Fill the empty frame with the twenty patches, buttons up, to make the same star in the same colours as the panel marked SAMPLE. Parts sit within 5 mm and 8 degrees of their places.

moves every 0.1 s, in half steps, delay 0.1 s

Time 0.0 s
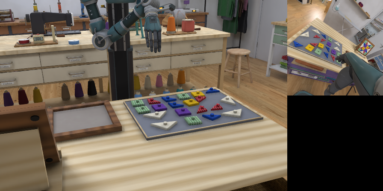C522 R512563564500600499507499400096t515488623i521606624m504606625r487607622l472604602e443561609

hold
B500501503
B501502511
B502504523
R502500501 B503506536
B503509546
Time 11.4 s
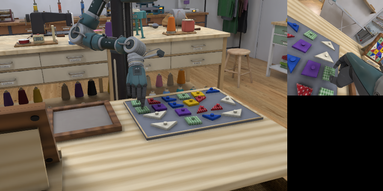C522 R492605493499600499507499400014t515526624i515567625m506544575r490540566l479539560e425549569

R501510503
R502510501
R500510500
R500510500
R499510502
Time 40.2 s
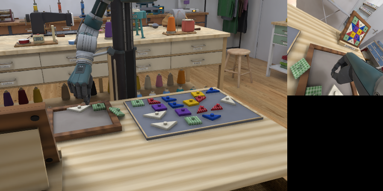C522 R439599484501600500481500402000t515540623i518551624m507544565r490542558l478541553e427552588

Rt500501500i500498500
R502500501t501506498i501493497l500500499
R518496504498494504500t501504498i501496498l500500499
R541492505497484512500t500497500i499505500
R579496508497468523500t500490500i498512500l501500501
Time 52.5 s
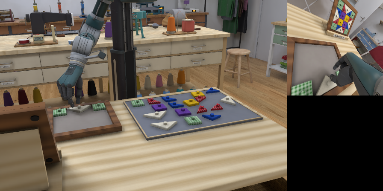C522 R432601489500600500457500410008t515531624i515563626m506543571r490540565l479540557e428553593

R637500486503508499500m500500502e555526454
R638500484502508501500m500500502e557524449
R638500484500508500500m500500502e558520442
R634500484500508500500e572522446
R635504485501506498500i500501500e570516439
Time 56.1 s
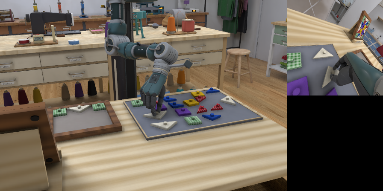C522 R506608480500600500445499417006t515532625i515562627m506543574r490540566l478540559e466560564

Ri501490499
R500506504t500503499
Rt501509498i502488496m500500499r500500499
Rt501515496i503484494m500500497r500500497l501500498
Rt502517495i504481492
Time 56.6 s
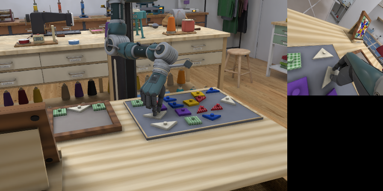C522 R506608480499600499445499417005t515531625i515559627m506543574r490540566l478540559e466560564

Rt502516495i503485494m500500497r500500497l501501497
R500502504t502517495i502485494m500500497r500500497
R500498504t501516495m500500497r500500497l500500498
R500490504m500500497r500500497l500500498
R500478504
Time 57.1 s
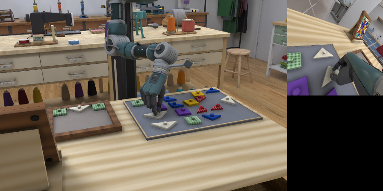C522 R506608480499600500445500417001t515534625i516556626m506544569r490540561l479540555e465560564

R489468495498494499500m500500497r500501497l500501498
R469466482498484499500
R437470464500468500500t502516495m500500497l500501498
R405474448500452500500r500501499l500501498e386472472
R387480444500442500500e359454473
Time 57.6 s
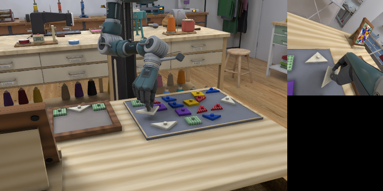C522 R497601474500600500459500409001t515534625i516556626m506544565r490541557l478541552e457559562

R379486452498438499500m500501498r499501499
R379490462498436499500
R379494473498436499500
R385494484498440499500r500502499
R392496497496446498500
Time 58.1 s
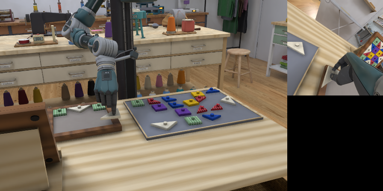C522 R464600463499600501515501401002t515534625i516556626m506545563r490542556l478542551e421542557

R403498503498450499500
R411500509498454499500
R416500513498460499500
R416502518498462499500
R412502522497458501500
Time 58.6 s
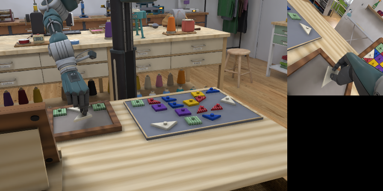C522 R437599464500600500554500416002t515534625i516556626m506545563r490543556l478542551e401518554

R408506530497456501500
R424508530498462499500
R446508524498470499500
R469506515500482500500
R486506507501492503500
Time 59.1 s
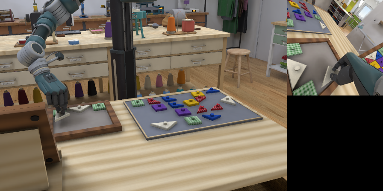C522 R418601471501600499578499438002t515534625i516556626m506545563r490543556l478542551e401521559

hold
R501502503
R501500503500500500500
R501500503
hold
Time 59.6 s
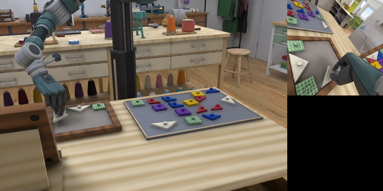C522 R416603472500600500579500439002t515534625i516556626m506545563r490543556l478542551e401522558

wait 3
R504498502
hold
R504498502
hold
hold
R501504503500496500500
R501510503500494500500
R501514503e508506486
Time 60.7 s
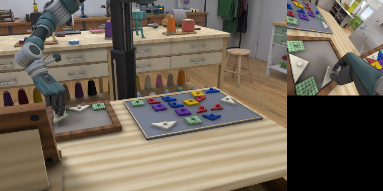C522 R417603472500600500580500440002t515534625i516556626m506545563r490543556l478542551e402522558

R501514503e507504488
R499512502
R497508501
R495504502
R494502504
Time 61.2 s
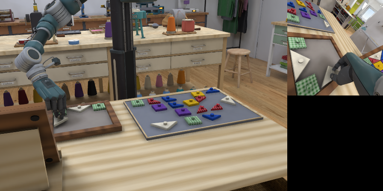C522 R416607472500600500581500441002t515534625i516556626m506545563r490543556l478542551e403523556

R497504503t502517495i502486495
R499506502
R502504501
hold
hold
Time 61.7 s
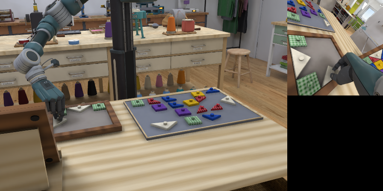C522 R415608472500600500581500441001t515535625i516557626m506545563r490543556l478542551e404524556

Rt501508498i501492498
R501498503t500499500i500499500
Ri500501500
Rt500498500i500501500
R504498502t500498500i500502500
R504496502t500497500i499502499
R501492503t500495500i499506499m500499504r500498504l501498502
R501486503t500497500i499505499r500499503l500499503
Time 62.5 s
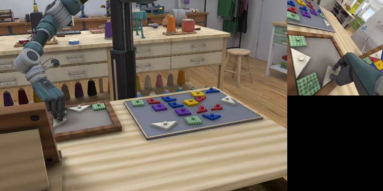C522 R415608472500600500581500441006t515531625i515560626m506545563r490543556l478542551e404524556

R503480503t501500500i500503500m500499508r500498507l501498506
R507478505t500502500m500500505r500500504l500499504
R525478513500506500500i500499500r500500504
R547484527500514500500m500500502r500500502l500500502
R575488544502526501500m500499503r500500502
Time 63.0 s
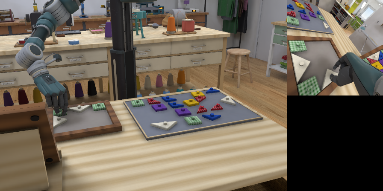C522 R418603474500600500579500439009t515530625i515564626m507544570r490542563l478540557e401522559

R597492558502534501500m500500502
R605494559501536498500m500500502r500499501l500500501e484492546
R601498557501534498500r500499501e503522547
R599498554501534498500e525558559
R602498556501538498500r500500501l501500501e553592573
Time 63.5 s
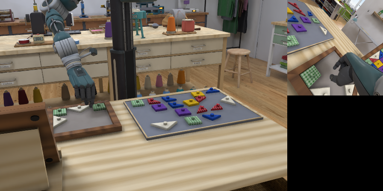C522 R443601487499600500558500418008t515530625i515564626m507543573r490541565l478540559e396519572

R606500557500540500500r500500501e584612583
R611502561500542500500e600606576
R612506562502542501500
R604508556502538501500e606574553
R591510546501534503500e576546527
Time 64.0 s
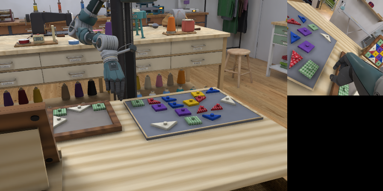C522 R473601503501600500524500403008t515530625i515564626m507543574r490541566l479540560e418546594

R567512536499526502500e542524508
R546512524500518500500e522512499
R526510516e506504492
R512508507e495498487
R505504504500502500500e487496485
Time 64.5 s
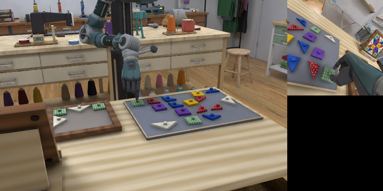C522 R487604510500600500507500400008t515530625i515564626m507543574r490541566l479540560e430553597

R501502503e485494485
R500502500500500500500
hold
hold
hold
R501506503
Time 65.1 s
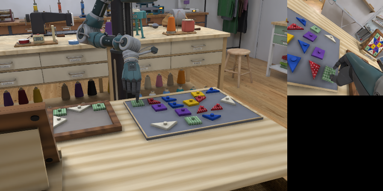C522 R487605510500600500507500400008t515530625i515564626m507543574r490541566l479540560e428552595

R500512500
R500518500
R500518500
R501516503
R502510501
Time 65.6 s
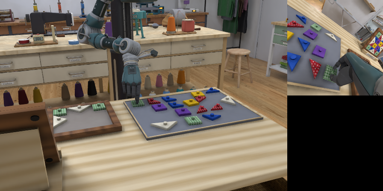C522 R487608510500600500507500400008t515530625i515564626m507543574r490541566l479540560e428552595

hold
Rt501500500
hold
Rt502500500
Rt501504500i500496500
Rt501506500i501494500
Ri501494500
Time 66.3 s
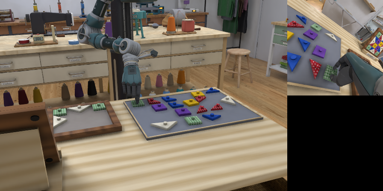C522 R487608510501600500507500400007t514530625i515562626m507543574r490541566l479540560e428552595

Rt501507500i501493500
R500508500t501502499i501494500
Rt501506498i500496498
Rt501512496i501491496m500501499r500500498l500500498
Rt502518494i502488494m500500497r500500497
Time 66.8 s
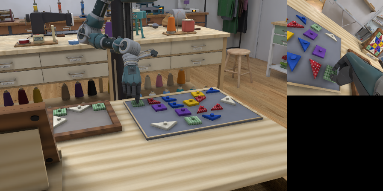C522 R487608510501600500507500400003t514531625i516556626m507543574r490541566l479540560e428552595

Rt502518495i502487495l501500497
R501500503m500500497r500500497
R501492503m500500497r500500497l501500498
R502482501i503486494m500500497r500500497l500500498
R499474497t501513496i502487495m500500497r500500497l500500498
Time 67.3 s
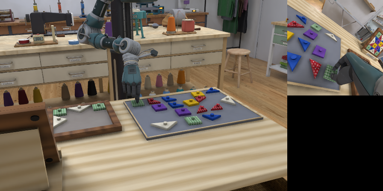C522 R487607510500600500507500400001t514534625i516557626m507543569r490540562l479540556e428552595

R494470480t501508497i501492497m500500497l500500498
R484472456500498500500t501507498i501493498m500500497r500501497l500501498
R468474423m500501498
R455478399500496500500e468480414
R442484394r499501500e464472412
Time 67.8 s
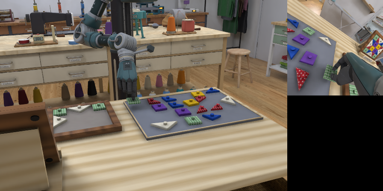C522 R482601498500600500508500400002t514534624i516557626m507544565r490541558l479541553e425551587

R433490399500496500500t502509498i501492497
R426494409t502510497i501490496m500500499r500501499l500501499
R419494416497498501500t501511497i501489496
R413496425497498501500t502513496i502488496r500501498
R405498432498496499500t501514495i502487495m500500499l500500499
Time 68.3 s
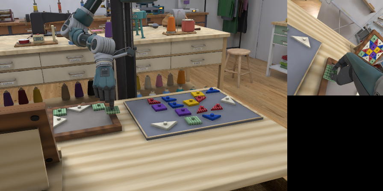C522 R462599472500600500511500401002t514534625i516556625m507545564r490542557l478542552e417543567

R397500440t502516495i503485494
R393500449498498499500e464448467
R399504462497498501500
R408506471497498501500
R429508482
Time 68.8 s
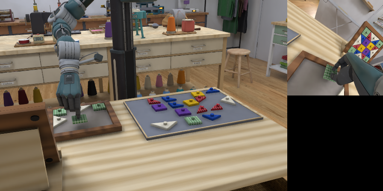C522 R434601458500600500513500401001t514534624i517556625m507545563r490543556l478541551e408530558

R450506489
R471506496
R489506500t502511497i501490497m500501499
R499504502t502507498i500494498
R501502503i500493498m500500501r500500501l501500501
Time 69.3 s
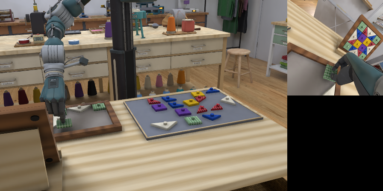C522 R424602456500600500513500401002t514534624i517557626m507545563r490543556l478541551e406527556

hold
Rt501507498
hold
hold
R499500502500496500500
R495500502500494500500
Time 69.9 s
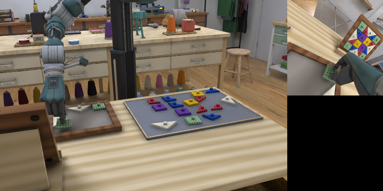C522 R424603456500600500513500401002t515534625i516557626m507545564r490543557l479541552e406527556

R495504502
R497508503500498500500
R501512503
R502512501
R498512499
